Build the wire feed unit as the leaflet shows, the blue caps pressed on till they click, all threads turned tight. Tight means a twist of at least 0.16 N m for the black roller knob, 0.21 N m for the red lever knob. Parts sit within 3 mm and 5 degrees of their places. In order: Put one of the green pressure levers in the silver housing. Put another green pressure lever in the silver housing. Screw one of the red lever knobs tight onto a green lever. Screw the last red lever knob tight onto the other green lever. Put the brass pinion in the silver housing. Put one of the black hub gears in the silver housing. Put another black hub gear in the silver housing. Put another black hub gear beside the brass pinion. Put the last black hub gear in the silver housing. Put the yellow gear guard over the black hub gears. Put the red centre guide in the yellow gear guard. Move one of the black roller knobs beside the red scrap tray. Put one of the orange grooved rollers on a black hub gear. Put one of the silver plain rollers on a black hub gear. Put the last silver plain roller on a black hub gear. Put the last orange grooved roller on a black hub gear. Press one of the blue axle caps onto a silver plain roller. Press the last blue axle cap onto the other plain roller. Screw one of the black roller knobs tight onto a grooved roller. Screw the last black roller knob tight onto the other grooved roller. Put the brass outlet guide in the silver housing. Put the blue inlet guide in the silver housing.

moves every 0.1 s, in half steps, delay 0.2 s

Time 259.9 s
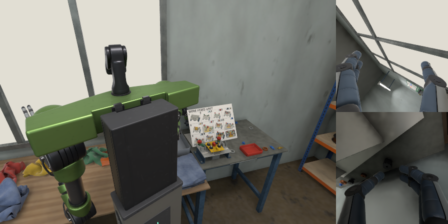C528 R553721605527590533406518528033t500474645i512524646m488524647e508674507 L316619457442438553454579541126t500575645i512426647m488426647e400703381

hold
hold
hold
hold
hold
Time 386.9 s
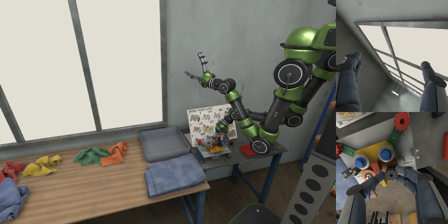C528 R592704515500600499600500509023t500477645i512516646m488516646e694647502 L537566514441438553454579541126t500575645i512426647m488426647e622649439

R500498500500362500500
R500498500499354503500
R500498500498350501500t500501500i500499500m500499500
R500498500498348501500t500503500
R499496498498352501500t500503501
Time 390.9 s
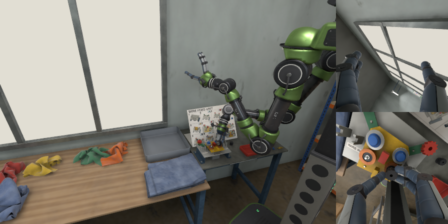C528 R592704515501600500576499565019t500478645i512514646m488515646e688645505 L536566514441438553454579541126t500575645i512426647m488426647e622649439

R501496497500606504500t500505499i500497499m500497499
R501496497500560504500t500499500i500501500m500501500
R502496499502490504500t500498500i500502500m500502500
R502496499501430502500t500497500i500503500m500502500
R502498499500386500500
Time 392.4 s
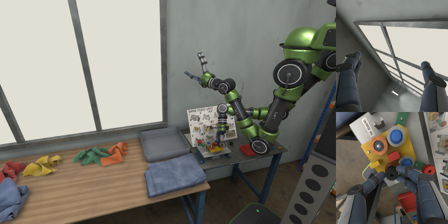C528 R591704515500600500521500598021t500478645i512516646m488516647e679641508 L536566514441438553454579541126t500575645i512426647m488426647e622649439

R504496498498650501500t500513496i500491497m500489496
R504496498499650503500t500514495i500490497m500489496
R504496498499648503500
R501496497500618504500t500507498i500496498m500495498
R501496497500576504500t500499500i500501500m500501500
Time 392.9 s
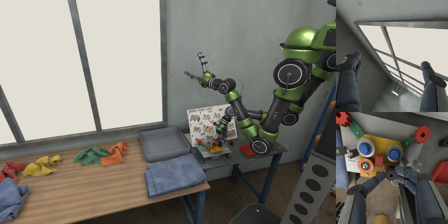C528 R592704515502600500594498535019t500479645i512514646m488514646e692646503 L536566514441438553454579541126t500575645i512426647m488426647e622649439

R502496499502510504500t500498500i500502500m500502500
R502496499501446502500t500497500i500502500m500502500
R502498499501398502500
R500498500501368502500
R500498500499356503500
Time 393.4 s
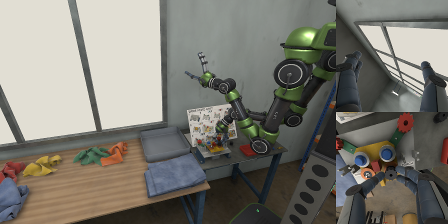C528 R592704515501600500596499529025t500475645i512517646m488517646e693646503 L537566514441438553454579541126t500575645i512426647m488426647e622649439

R500496500499350503500
R500496500498350501500t500503501i500499501m500499501
R499496498498348501500
R501496497497390499500t500504500
R502498499497476499500t500502499i500498499m500498499
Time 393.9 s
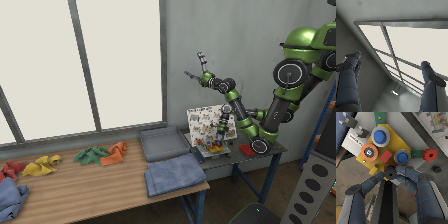C528 R592704515500600501527499596024t500477646i512517647m488517647e680641508 L536566514441438553454579541126t500575645i512426647m488426647e622649439

R504498498497562499500t500508497i500493497m500493497
R504498500499620498500t500513495i500488495m500487495
R504496500498642501500t500515494i500488495m500486494
R504496498498648501500t500515494m500487495
R504496498499650503500i500489496
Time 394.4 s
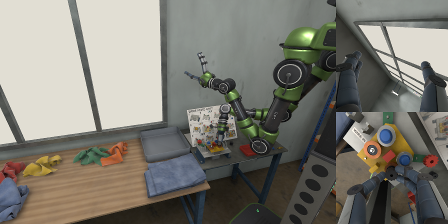C528 R592704515501600500551499586019t500479644i512515646m488515646e684643507 L536566514441438553454579541126t500575645i512426647m488426647e622649439

R502496499501648502500
R502496499500630504500t500509497i500493498m500493498
R502496499500590504500t500502500i500499500m500499500
R502496499500532504500t500499500i500501500m500501500
R502496499501464502500t500498500i500503500m500502500
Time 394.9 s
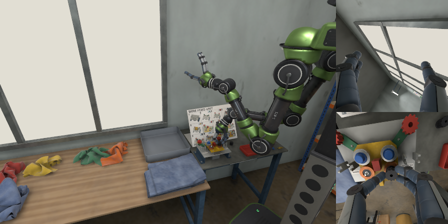C528 R592704515501600499599499511020t500478645i512515646m488515646e694647502 L536566514441438553454579541126t500575645i512426647m488426647e622649439

R502498499503410501500
R500498500501376502500
R500498500501360502500
R500496500498352501500
R500496500498350501500t500499500i500501500
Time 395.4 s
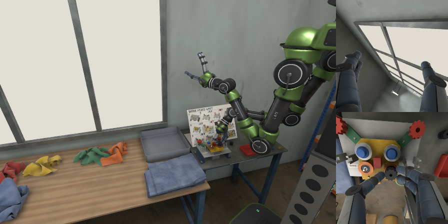C528 R592704515501600501581499558025t500476645i512518646m488517646e690645504 L536566514441438553454579541126t500575645i512426647m488426647e622649439

R499496498498348501500t500503499i500498499m500497499
R501496497496360502500t500509497i500493498m500492497
R501496497497398499500t500515495i500488496m500488495
Rt500514495m500489496
Rt500513496i500488496m500488496
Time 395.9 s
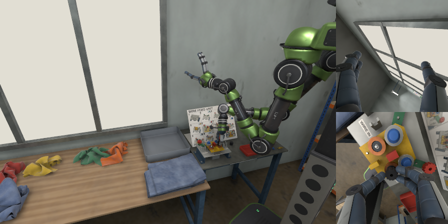C528 R592704515499600500499500600019t500479644i512516645m488515646e675639509 L536566514441438553454579541126t500575645i512426647m488426647e622649439

hold
hold
R502496499500508500500
R502498499500546500500
R503498501500590500500
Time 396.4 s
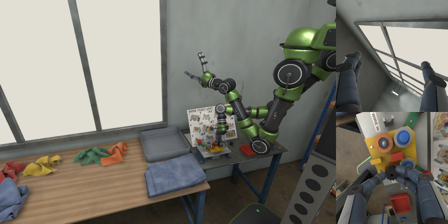C528 R592704515500600500490500599019t500480644i512516646m488515646e673638510 L536566514441438553454579541126t500575645i512426647m488426647e622649439

R504498500500626500500
R504496500498642501500
R504496498499648503500
R502498499499650503500
R502498499501648502500
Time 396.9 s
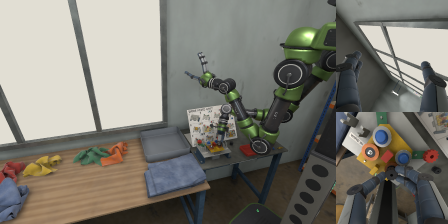C528 R592704515501600500561499579018t500479644i512515645m488514646e685644506 L536566514441438553454579541126t500575645i512426647m488426647e622649439

R502496499499642503500t500510496i500492497m500491496
R502496499500606504500t500504499i500497499m500497499
R502496499500558504500t500499500i500501500m500501500
R502498499502490504500t500498500i500502500m500502500
R503498501503430501500i500502500m500502500
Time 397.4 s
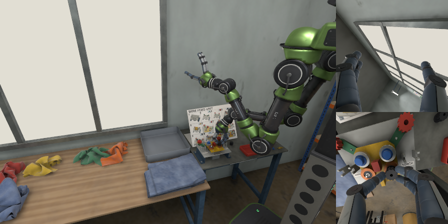C528 R592704514500600499600500507021t500478644i512516646m488515646e694647502 L536566514441438553454579541126t500575645i512426647m488426647e622649439

R503498501502386499500
R501498502500362500500
R500498500498354501500
R499498498496350502500t500498501i500500501m500499500
R501496497496350502500t500500501
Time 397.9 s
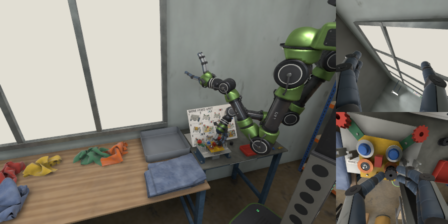C528 R592704515501600501574498568025t500476644i512518646m488517646e688645505 L536566514441438553454579541126t500575645i512426647m488426647e622649439

R501496497496352502500t500506499i500496499m500495499
R502496499498414501500t500514496i500490497m500490497
R502496499498504501500t500516494i500487495m500488495
R502496499499584498500t500513495
R502496499500628500500t500513496i500488496m500488496
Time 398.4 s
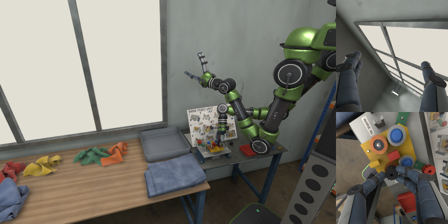C528 R592704515500600500508500600019t500479644i512516646m488514646e677640509 L536566514441438553454579541126t500575645i512426647m488426647e622649439

R502496499500644500500t500509498i500492498m500492498
R502496499499650503500
R502496499499650503500t500511497i500491497m500491497
R502498499499646503500t500512496
R500496500500618504500t500506498i500496498m500496498
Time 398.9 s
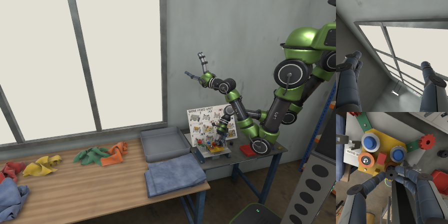C528 R592704515501600500585499553019t500478645i512515646m488514646e690646504 L537566514441438553454579541126t500575645i512426647m488426647e622649439

R500498500500576504500t500500499i500501500m500501500
R501498497501510502500t500498500i500503501m500501500
R504498498500446500500t500497500i500504500m500501499
R504500498502396499500i500503500m500500499
R502500499500368500500t500498500
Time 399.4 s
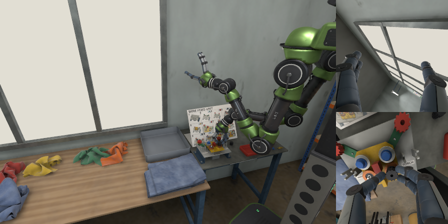C528 R592704515500600500599500515023t500477645i512517646m488517647e694647502 L537566514441438553454579541126t500575645i512426647m488426647e622649439

R499498498499356503500
R499496498496352502500
R500496500496350502500t500506501i500497501m500499501
R502496499498348501500t500501500i500499500m500500501
R502496499497390499500t500506499i500495499m500495499
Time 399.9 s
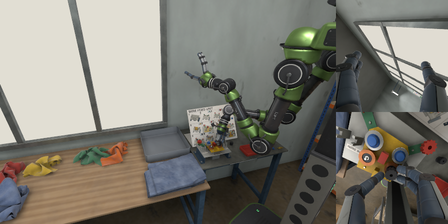C528 R592704515500600501546499589025t500476645i512518646m488517646e683643507 L536566514441438553454579541126t500575645i512426647m488426647e622649439

R504496498497476499500t500511495i500490496m500490496
R504498498497562499500t500516494i500487495m500487495
R504498498500618500500t500514495
R506496499500642500500t500514495m500487495
R505496497498650501500
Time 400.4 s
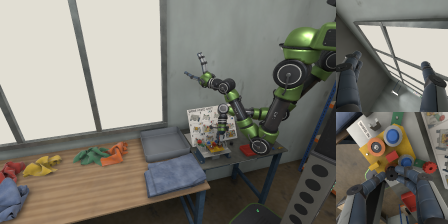C528 R591704515500600501533499594018t500479644i512514645m488515646e681642508 L536566514441438553454579541126t500575645i512426647m488426647e622649439

R504496498496638502500i500491497
R503496496497610504500
R504500498500470500500
Ri500495498m500485495
hold
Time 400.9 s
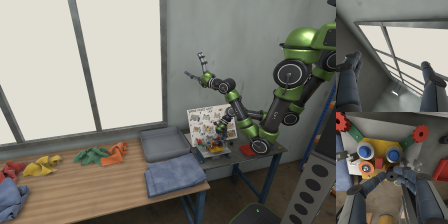C528 R591704515501600500589499545017t500479644i512511645m488516646e691646504 L536566515441438553454579541126t500575645i512426647m488426647e622649439

hold
hold
R508500494498512501500t500516495i500492497m500484494
R509500491496528502500t500517494i500490496m500483493
R509500491496542502500m500482493
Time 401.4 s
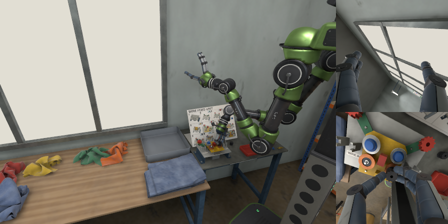C528 R591704515501600501573499569018t500479644i512512645m488516646e688645505 L536566514441438553454579541126t500575645i512426647m488426647e622649439

R509500491498548501500t500517493
R509500491500550500500
R508500489500550500500m500482492
R508500489500552500500
R508500489498550501500
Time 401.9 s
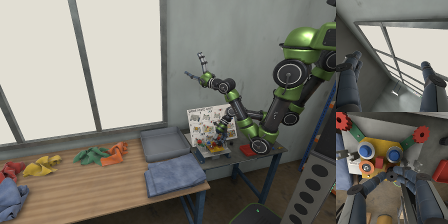C528 R591704515500600500590500544017t500480644i512511645m488516646e692646503 L536566515441438553454579541126t500575645i512426647m488426647e622649439

R508500489498544501500t500517493i500490495m500483493
R507498487498534501500t500518493i500490495m500482493
R506498486498526501500
R508498485498520501500
R506498486497520499500
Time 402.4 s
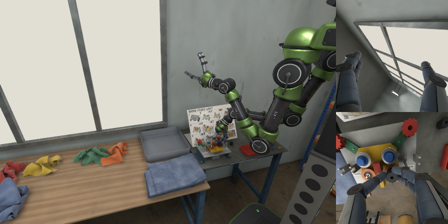C528 R591704516500600500598500519015t500481644i512508644m488517646e694647502 L536566515441438553454579541126t500575645i512426647m488426647e622649439

R506498486499518498500
R506498486499514498500
hold
R505498484498506501500
hold
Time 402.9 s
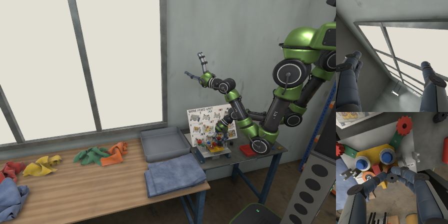C528 R591704516500600501600500510015t500481644i512507644m488518646e695647502 L536566515441438553454579541126t500575645i512426647m488426647e622649438

hold
hold
R503498496500500500500
hold
hold
hold
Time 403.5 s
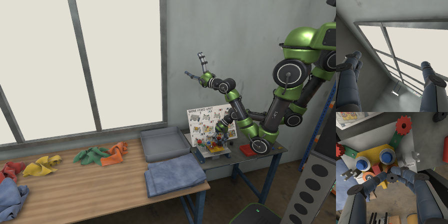C528 R591704516500600500600500509014t500481644i512506643m488518646e695647502 L537566515441438553454579541126t500575645i512426647m488426647e622649438

R502498499500500500500
hold
hold
R503498496
R502498499500500500500
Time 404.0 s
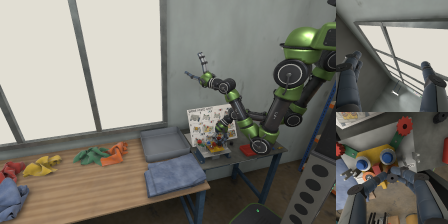C528 R591704516500600501599500511014t500481644i512506643m488518647e694647502 L536566514441438553454579541126t500575645i512426647m488426647e622649438

hold
hold
hold
R504498491498506501500t500514495i500495498m500484495
R508498485498510501500t500505498i500498499m500494498
R507498483t500499500i500501500m500501500
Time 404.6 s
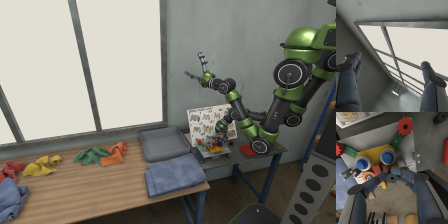C528 R591704516500600500599500512014t500481643i512506643m488518647e694647502 L536566514441438553454579541126t500575645i512426647m488426647e622649439

R508498485t500498500i500502500m500502500
R508488485t500497500i500503500m500503500
R508476485500500500500i500504500m500503500
R504468487t500498500
R503466492i500500499
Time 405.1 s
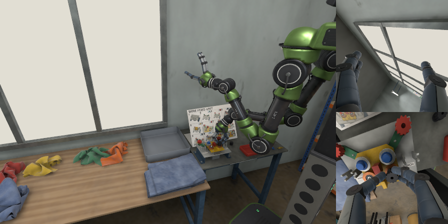C528 R592704516500600500600500508021t500477644i512510644m488521647e695647501 L536566515441439553454579541126t500575645i512426647m488426647e622649439

R501474497t500501500
Rt500502500i500505500m500501500
Rt500501501i500509502
Rt500499501i500510502
Ri500507502
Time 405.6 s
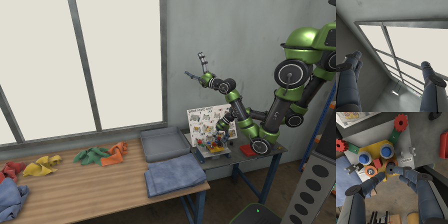C528 R592699514500600500600500508024t500477644i512514644m488523647e695647501 L536566514441438553454579541126t500575645i512426647m488426647e622649439

Ri500504501
Rt500499501
hold
R502500499i500501500
hold
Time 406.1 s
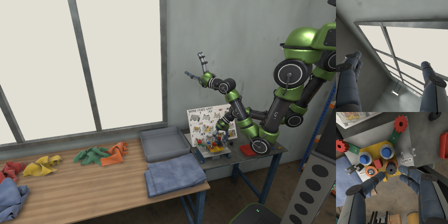C528 R592699514500600500600500508030t500476645i512522646m488524647e695647501 L536566514441438553454579541126t500575645i512426647m488426647e622649439

hold
hold
hold
R504476500
R510458506500494500500
R536460535500476500500
